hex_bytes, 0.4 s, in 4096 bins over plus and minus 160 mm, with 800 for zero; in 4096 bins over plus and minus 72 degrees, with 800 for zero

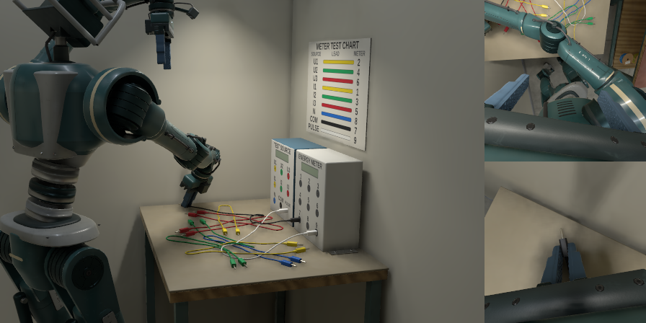R -190 505 1872, -39 88 28, 58 0 81, 11. L -209 14 1498, 5 99 -14, 1 -14 -99, 110. Base. Camera 520, 0 19 98, 100 -1 0

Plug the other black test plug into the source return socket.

8137E74BC7B280688DFFF800800800800800800000800800800
